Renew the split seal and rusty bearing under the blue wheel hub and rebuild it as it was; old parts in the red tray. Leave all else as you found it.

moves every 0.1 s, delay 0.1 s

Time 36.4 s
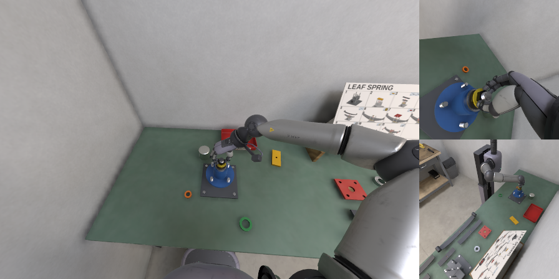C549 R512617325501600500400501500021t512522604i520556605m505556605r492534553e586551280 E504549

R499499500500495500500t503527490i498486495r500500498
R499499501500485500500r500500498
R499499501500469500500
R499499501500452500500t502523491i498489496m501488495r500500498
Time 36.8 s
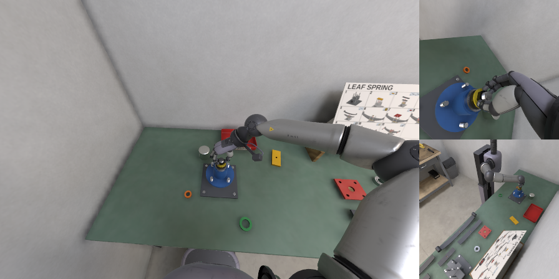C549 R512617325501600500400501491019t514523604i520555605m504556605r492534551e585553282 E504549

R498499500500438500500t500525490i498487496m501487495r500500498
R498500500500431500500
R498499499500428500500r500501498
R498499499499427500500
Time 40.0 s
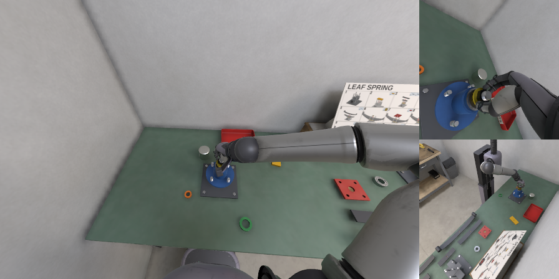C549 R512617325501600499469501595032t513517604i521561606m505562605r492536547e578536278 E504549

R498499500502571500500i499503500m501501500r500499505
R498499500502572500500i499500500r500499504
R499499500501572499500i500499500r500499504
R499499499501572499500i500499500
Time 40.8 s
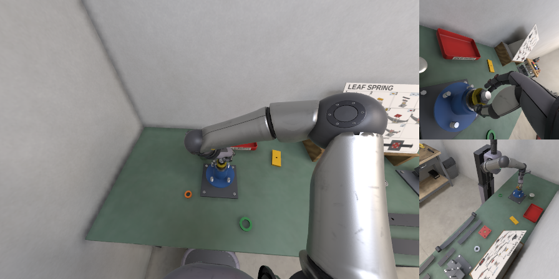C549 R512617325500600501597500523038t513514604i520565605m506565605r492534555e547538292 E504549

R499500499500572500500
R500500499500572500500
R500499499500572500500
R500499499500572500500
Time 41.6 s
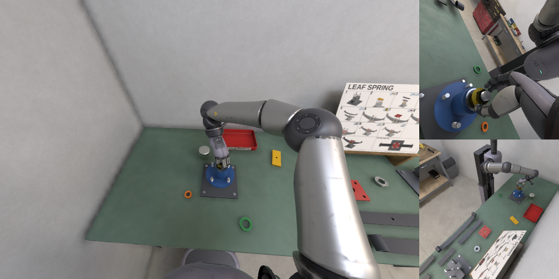C549 R512617325500600501513501401038t513514604i520565605m506565605r492534555e553548296 E504549

R500499499500572500500e565524487
R501498499500572500500e563515479
R500499499500572500500e558508472
R499498499500571501500
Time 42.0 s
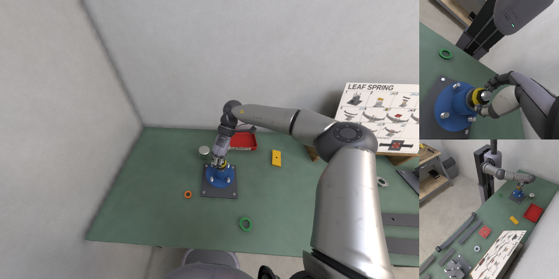C549 R512617325501600501436501424038t513514604i520565605m506565605r492534555e574554291 E504549

R498498499500565501500t500507500i500493500m500492500
R498498499500553501500t500505500i500495500m500495500
R498499499500536501500t500511499i500495500m500495499r500500499
R498499499500520501500t500504500i500495500m500495500r500500501
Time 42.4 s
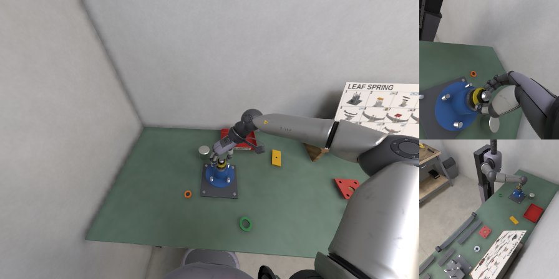C549 R512617325501600500401501484029t513518604i520560605m506559605r492534555e584550282 E504549

Rt500503500i500495500r500500501
Rt500498500i500495500m500496500
Rt500507499i500497499r500500499
Rt502518495i499493498m499493497r500500497
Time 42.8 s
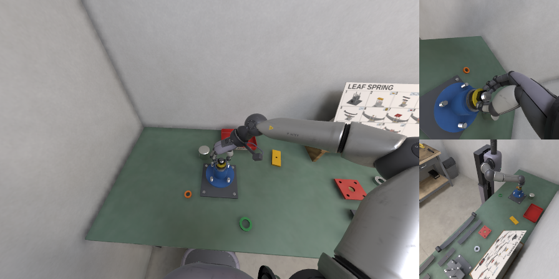C549 R512616325500600500400500496025t513519605i520557606m506556606r492534556e585549280 E504549

Rt503528490i498489496m499489495
Rt503528489i498488496m499488494
R498500500500499500500i498486495m500486494r500500498
R498499500500491500500i498487496r500500498
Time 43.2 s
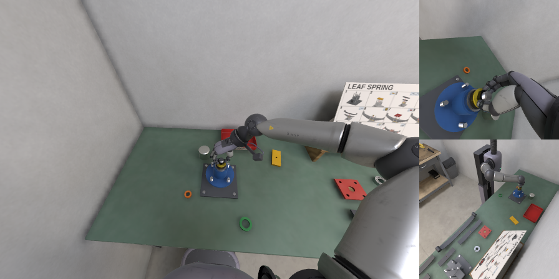C549 R512617325500600500400500496020t513523604i520556605m505556605r492534553e585549280 E504549

R498499500500480499500r500500498
R499500500500462499500r500500498
R499500500500447499500
R498500500500435500500t500526490r500500498
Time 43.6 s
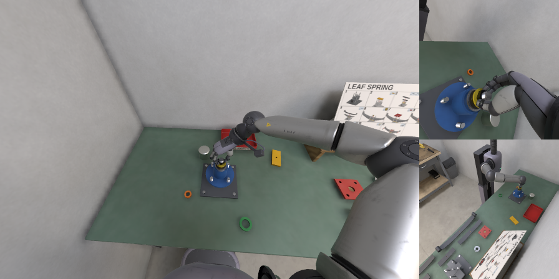C549 R512617325501600501405501469020t515523604i520556605m505556605r492534551e581553286 E504549

R498499500499430500500
R498499500499428500500r500501498
R498499500499428500500
R498499499499427500500
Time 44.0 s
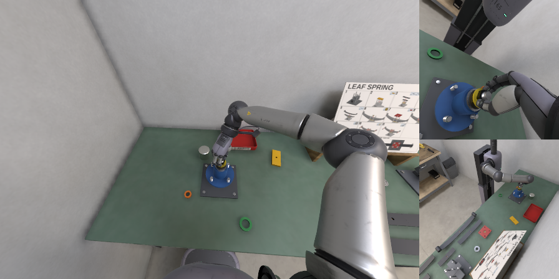C549 R512617325500600501455501410020t515523604i520556605m506556605r492534549e566557296 E504549

R498500499500427500500r500501499
R497499499500427499500e458484506
R497499499500427499500e459468498
R498499498500427499500e461458492
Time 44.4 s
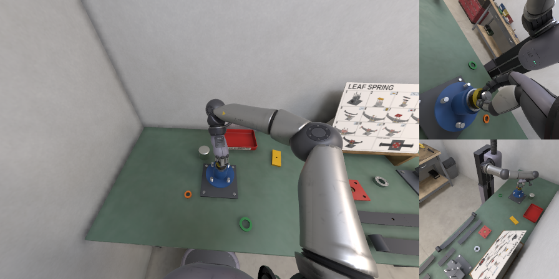C549 R512617325499600500527501404020t515523604i520556605m506556605r492536548e555557298 E504549

R498499498500428499500
R499500498500428499500t498526490r500501499e488468488
R499500498500427499500
R499499498500427499500
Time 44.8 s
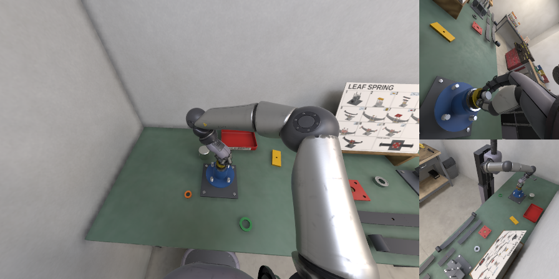C549 R512617325500600500593500464020t515523604i520556605m506556605r492536547e546543295 E504549

R499499498500427500500
R500500498500427500500
R500500498500426500500
R500500498500426500500
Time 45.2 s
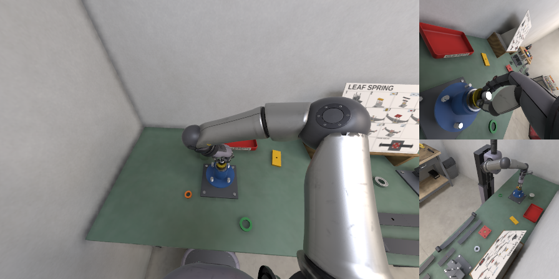C549 R512617326500600500589500545020t513523604i520555605m506556605r492537547e554537290 E504549

R500500498500427500500
R500500498500427500500
R500500498500427500500
R500500498500427500500
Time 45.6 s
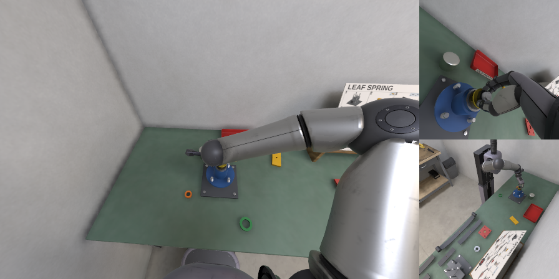C549 R512617326501600500526500597020t513523604i520555605m506556605r492537547e571536283 E504549

R500500498500429501500e550515471
R501499499500439501500
R500500499500453501500t499522492i499490497m499489495
R500500500501472501500t499508498i500496499m500496499
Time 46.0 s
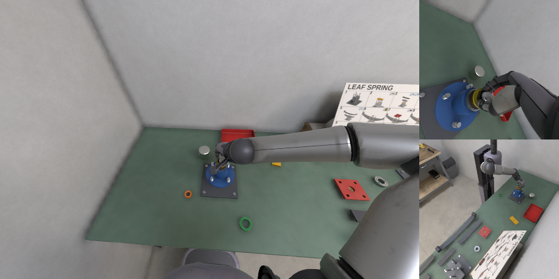C549 R512616325501600500451501587020t513523604i520555605m506556605r492537547e584539275 E504549

R500500500501489501500t500499500i500501500m500501500
R500500500500506501500t500498500i499502500m501502500
R500500500500520501500t500497500i499503500m500503500
R499500499500539500500t499496500i499504500m500504500e487497511
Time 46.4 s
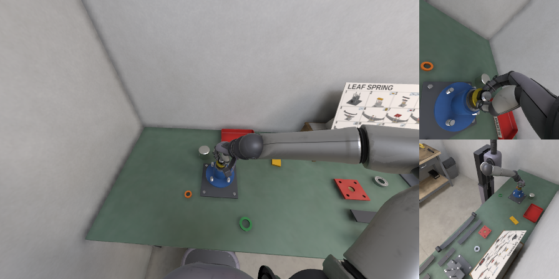C549 R512616325501600500442500581025t514521604i520558605m506558605r492537547e584539275 E504549

R499500499500556500500t499492500i500507500m500507500r500498503
R499499500501567500500t499494500i500507500m500505500r500499504
R498499500501572500500i500504500r500499504
R498498500502574500500t500499500i500501500r500499505
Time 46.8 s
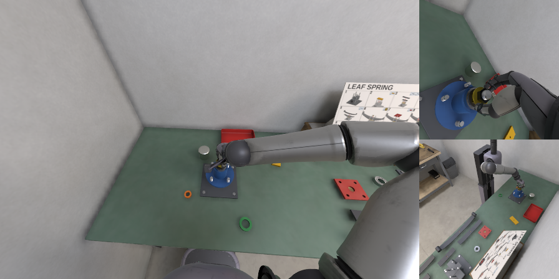C549 R512617325501600499490501599037t513515604i520564605m506564605r492535549e577537280 E504549

R499499500502575500500i500499500r500499504
R499499499501575500500r500499504
R499499499501574500500
R499499499500574499500
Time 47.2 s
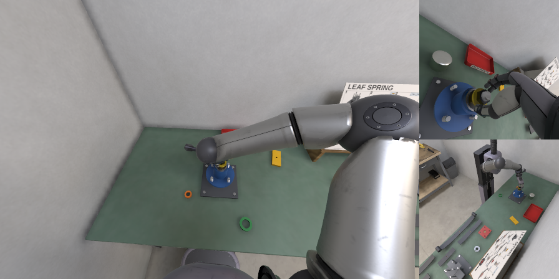C549 R512616326500600500569500573038t513514604i520565605m506564605r492534554e558535288 E504549

R499499499500574499500
R499499499500574499500
R499500498500574500500
R499500499501574500500
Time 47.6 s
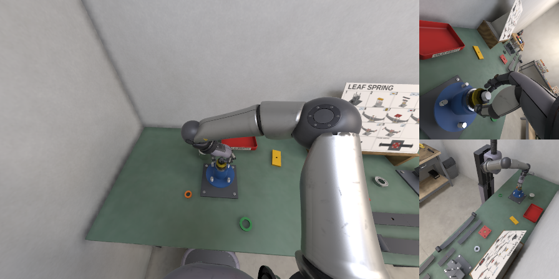C549 R512616325500600500600500495038t513514604i520565605m506564605r492534555e546540293 E504549

R500500499500574500500
R500499499500574500500
R500499499500574500500
R500499499500573500500
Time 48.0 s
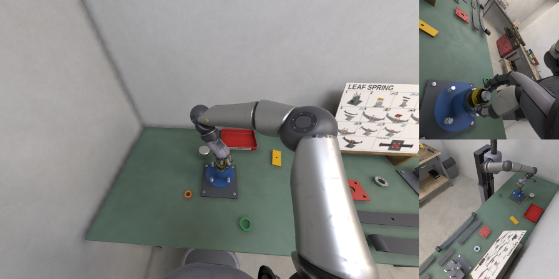C549 R512616325500600500553500415038t513514604i520565605m506564605r492534555e548547297 E504549

R499499499500573500500e545514496
R499499499500574500500e558521492
R500499499500574500500e567524485
R501499499500575500500
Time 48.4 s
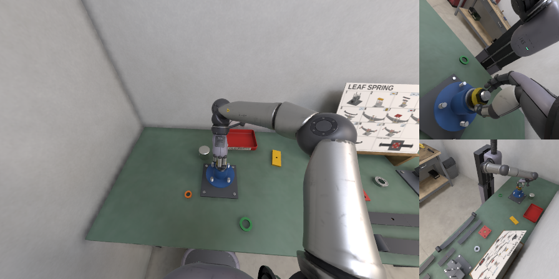C549 R512617325500600501471501404038t513514604i520565605m506564605r492534555e565553295 E504549

R500498499500574500500
R498498498500574500500
R498498498500572501500t500503500i500497500m500497500
R498499499500561502500t500512500i500488500m500489500
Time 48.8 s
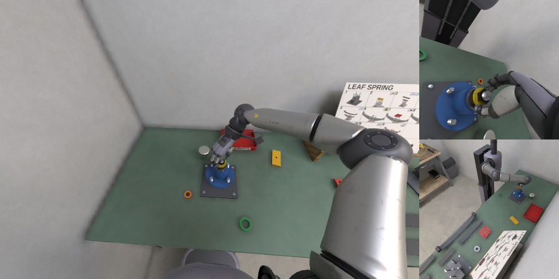C549 R512617325502600501409502459038t513514604i520565605m506564605r492534555e581550284 E504549

R498499499500547502500t500506499i500497499m500497499
R498499500500529501500t500501500i500498500m500498500
Rt500499500i500498500m500499500
R499499500500505500500t501510498i499493499m499494499r500500499
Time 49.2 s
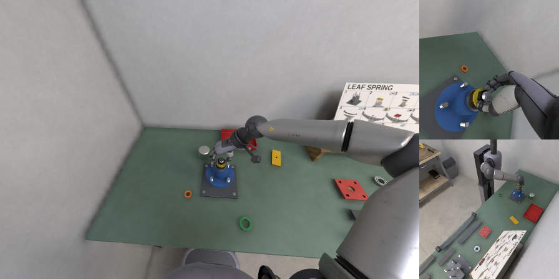C549 R512617325500600500401500510027t513519604i520560605m506559605r492534555e584544278 E504549

Rt502520495i499488498m499489497r500500497
Rt503527490i498485495m499486494
hold
Rt503526490i498485495m500486494r500500498
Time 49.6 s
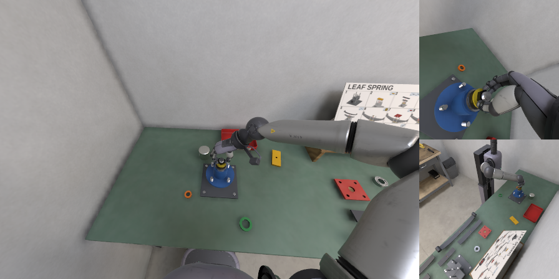C549 R512617325500600500401500512021t513523604i520556605m505556605r492534553e585544278 E504549

R499499500r500500498
R499499500500495500500r500500498
R499499500500486500500m499487495r500500498
R499500500500471500500
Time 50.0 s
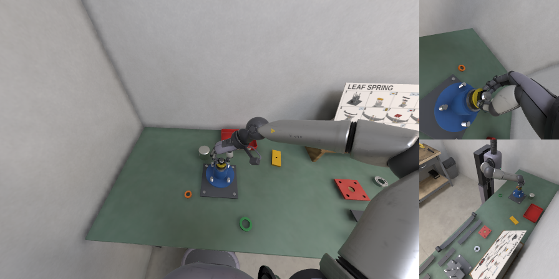C549 R512616325500600500401500511021t513523604i520556605m506556605r492534551e585544278 E504549

R499499500500452499500t501526490r500500498
R499499500500438500500
R498499500500429500500
R498499500499426501500r500501499
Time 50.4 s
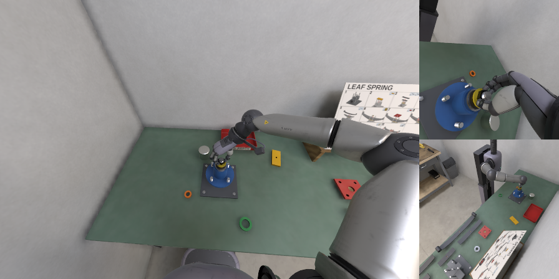C549 R512617325501600501410501457020t515524604i520556605m504556605r492534548e578553288 E504549

R498499500499425500500
R498499500499426500500
R497499499500426499500t499525491r500501499
R497499499500426499500
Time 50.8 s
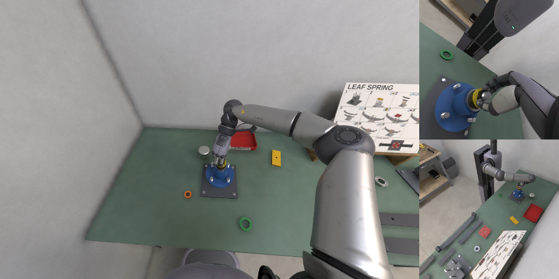C549 R512617325500600500474500404020t515524604i520555605m504556605r492535548e562557297 E504549

R497499499500425499500e458488507
R497499499500425499500t498525490e460473499
R497499498500425499500e464462492
R498499498500425499500e472458487
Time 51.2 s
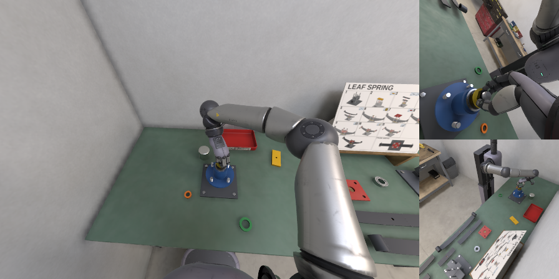C549 R512616325500600501556501417019t515524604i520555605m504556605r492536547e548550297 E504549

R498499498500425499500
R499499498500425499500
R499499498500425499500
R500499498500424499500t497524490m501487495
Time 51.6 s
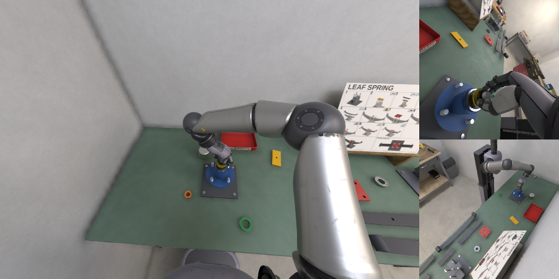C549 R512616325500600500599500488019t515524604i520555605m504556605r492536547e547540293 E504549

R500499498500424500500
R500499497500424500500
R500500497500425500500
R500500497500425500500
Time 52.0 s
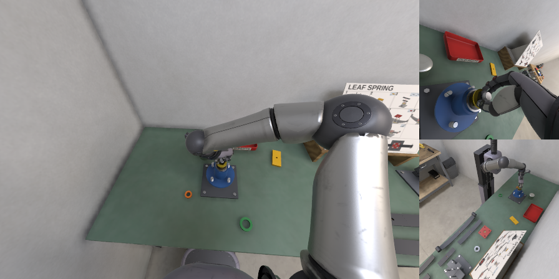C549 R512616326500600500574500568020t512523604i520554605m506556605r492536547e559535288 E504549

R501499497500425500500
R501499497500425500500
R501500498500426500500
R501500498500432501500
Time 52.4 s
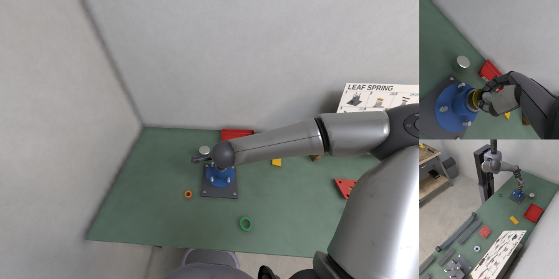C549 R512616325501600499497501600020t512523604i520554605m506556605r492536547e577536279 E504549

R501500499500445501500
R501499499501461501500t499516495i499493498m499492497
R501499500t500503500i500499500m500498500
R501500500501495501500t500499500i500501500m500501500
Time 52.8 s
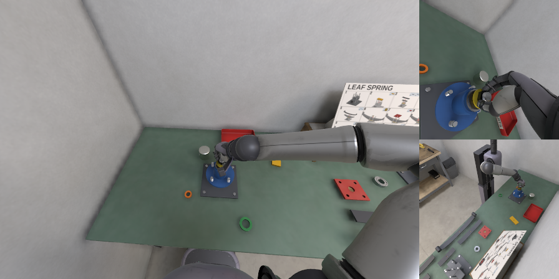C549 R512616325501600500441501581020t512523604i520555605m505557605r492536547e584538275 E504549

R501500500500511501500t500497500i500502500m501502500
R500500499500527501500t499497500i499503500m500504500e492500506
R499500499500546500500t499494500i499506500m500506500r500499501
R499500500500560500500t499494500i499507500m500507500r500499504
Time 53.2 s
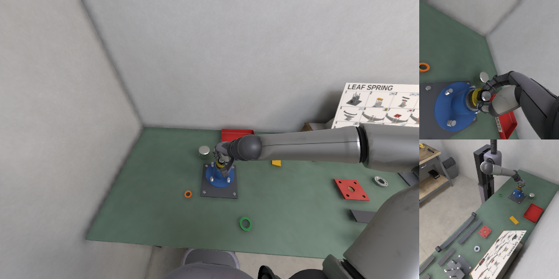C549 R512616325501600500453500588027t513519604i521559605m506560605r492536547e582537276 E504549

R499499500501569500500t500495500i499507500m500504500r500498506
R498498500502573500500i500503500r500499506e445491528
R498499500502575500500r500499505
R499499499501575500500i500499500
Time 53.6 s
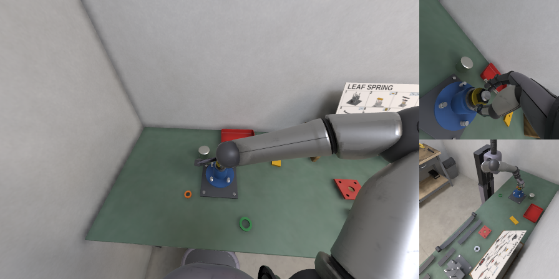C549 R512616325500600500529500596039t512514604i520566605m506565605r492534553e565534285 E504549

R499499499501575500500
R499499498501575499500
R499499499500575499500
R499499499500575499500
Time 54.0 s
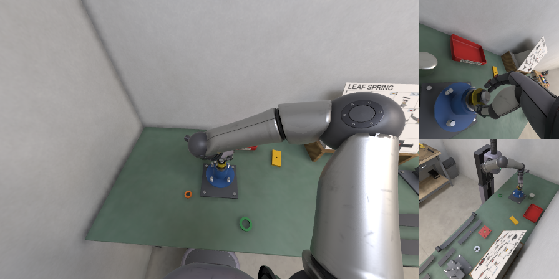C549 R512616325500600500592500539039t512514604i520565605m506565605r492533555e549537291 E504549

R499500499500575500500
R499500499500575500500
R500500499500575500500
R500499499500575500500
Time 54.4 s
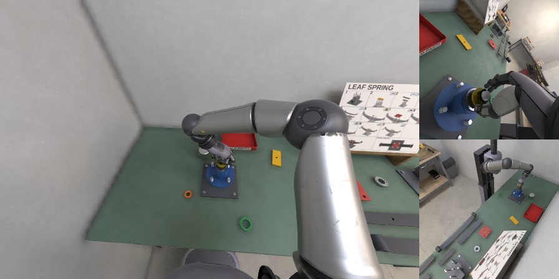C549 R512616325500600500589500455039t512514604i520565605m506565605r492533555e544544295 E504549

R500499499500575500500
R500499499500574500500
R499499499500574500500e538511498
R499499499500570499500t500506500i500494500m499494500e549517495
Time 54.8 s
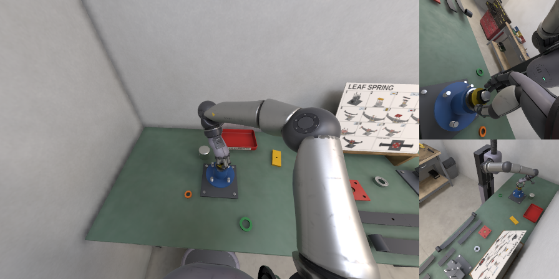C549 R512616325500600501523501403039t512514604i520565605m506565605r492533555e552548296 E504549

R500499499500558500500t500507500i500493500m499493500e549519494
R500499499500543500500t501509499i500496499m500495499r500500499e540516493
R500499499500524500500t500503500i500496500m500496500r500500501
R498499499500511500500t500503500i500495500m500495500
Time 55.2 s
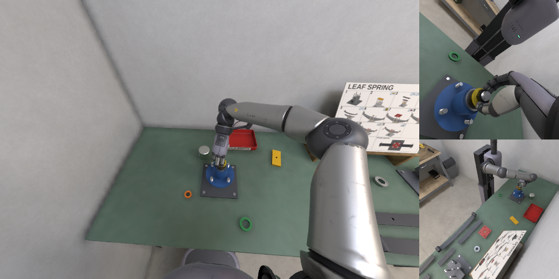C549 R512616325500600501460501408026t513520604i520559605m505559605r492533555e565553294 E504549

Rt500498500i500496500
R498499499t500503499i500498499m500498499
Rt501515496i499494498m500495497r500500498
Rt502525492i498490497m500491496
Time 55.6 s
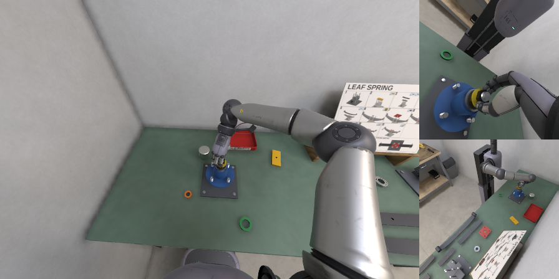C549 R512616325500600501455501411024t513520604i520557605m505556605r492533556e566554294 E504549

Rt502527490i498488496m499489495r500500497
Rt502525491i498487496m499488495
R498499499500493500500t501522493i498488497m500489496r500500498
R498499499500484500500t501520493i499489497r500500498
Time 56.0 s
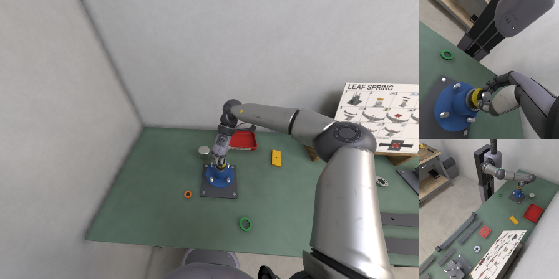C549 R512616325500600501456501410021t513523604i520556605m504556605r492533553e566554294 E504549

R498499499500467499500t501519494i499490498m500490497r500500498
R498499499500451499500i499491498m500491497r500500498
R498499499500438499500t500518494r500500498
R498499499499432500500r500500498
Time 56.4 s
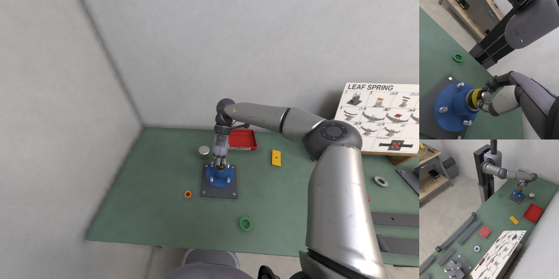C549 R512616325500600501494501400021t514523604i520556605m505556605r492533551e557554297 E504549

R498499499499430500500r500500498e466486502
R498499499500429499500t499517495r500501498e467472495
R499499498500429499500e471463489
R499499498500428499500
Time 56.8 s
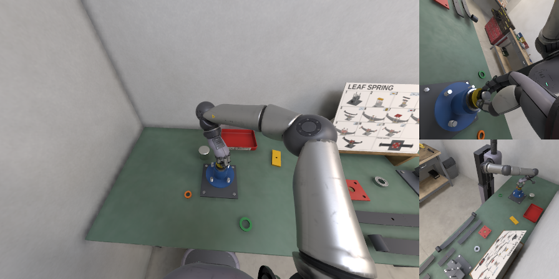C549 R512616325500600501567501426021t514523604i521556605m505556605r492534548e546547297 E504549

R499499498499428499500
R499499499500428499500i498492498m499492497r500501499
R500499499500428500500
R499499498500428500500
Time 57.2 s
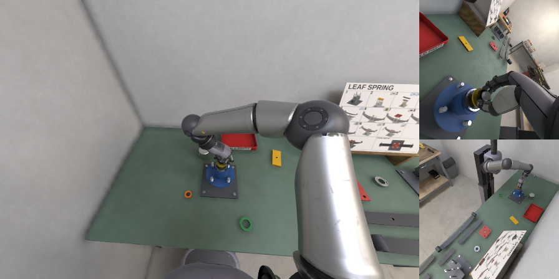C549 R512616325500600500600500499021t514523604i520556605m505556605r492535547e548539293 E504549

R500499498500429500500
R500499498500429500500
R500499499500429500500
R500499499500429500500
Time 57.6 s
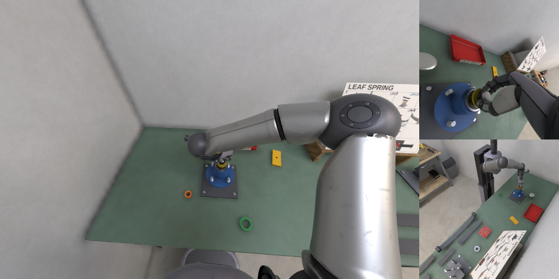C549 R512616325500600500576500565021t514523604i520556605m504556605r492535547e557535289 E504549

R500500499500429500500
R500499499500430500500
R500497499500435500500
R500493499500444500500
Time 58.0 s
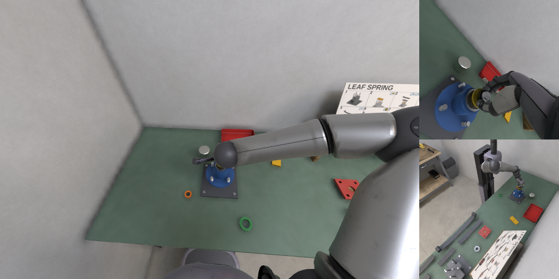C549 R512616325500600500494500600021t513523604i520556605m504556605r492535547e578537279 E504549

R500486499501461500500
R499478500501478500500t499516495i499492497r499501500
R499479500
R499486500t499512496i499494498m501493497
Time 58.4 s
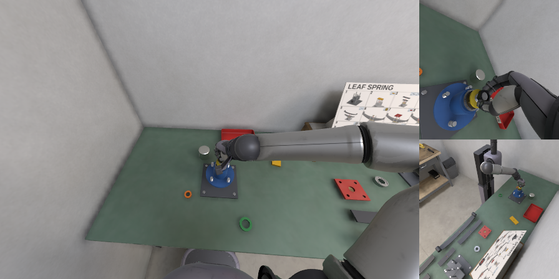C549 R512611325501600501452500588021t512523604i520556605m504556605r491536547e584536272 E504549

Rt499510498i499495499
hold
Rt500511497m500494498
Rt501512497i499496499
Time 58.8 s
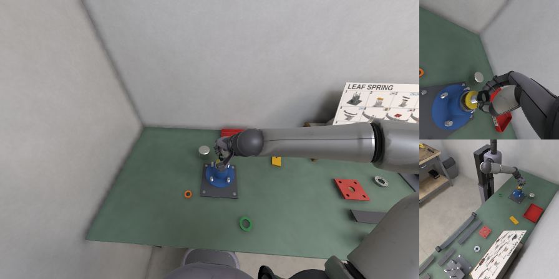C549 R512609325501600501451500587022t511522604i520555605m505556605r491536547e584535272 E504549

hold
hold
R504497506500510500500
R511497515500522500500
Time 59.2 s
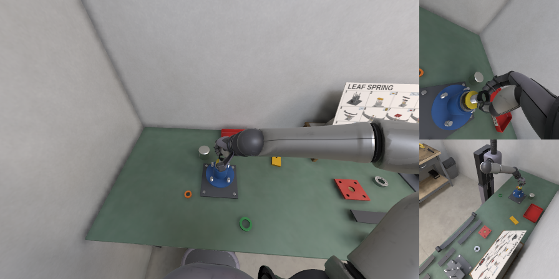C549 R512609325501600501452500588022t511522604i520556605m505556605r491536547e584535272 E504549

R525505532500540500500e488499512
R537516548500554500500t502512497
R546527559500564500500
R548534562501569500500t503514496i499494498m500493497
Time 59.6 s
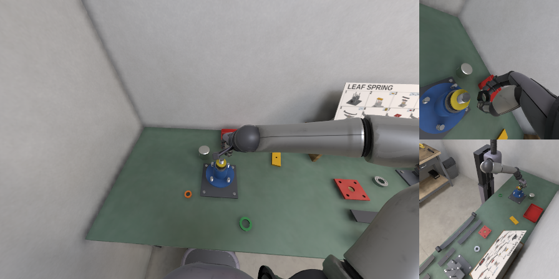C549 R521612337500600499496501600022t511522604i520556605m505556605r491536547e578536278 E504549

R544543556501572499500t502516495i499493498m500492497
R538553548501574499500t502517495i499492498m500491497
R528565535501575499500
R518574523501573499500
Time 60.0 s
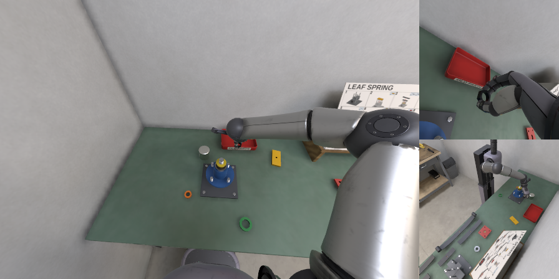C549 R534624353500600499563501578021t513522604i520556605m505556605r491536547e567542289 E504549

R509574511501566499500
R503568503501555499500
R499551499501535499500
R499535497501518499500t501513496i499494498m500493497
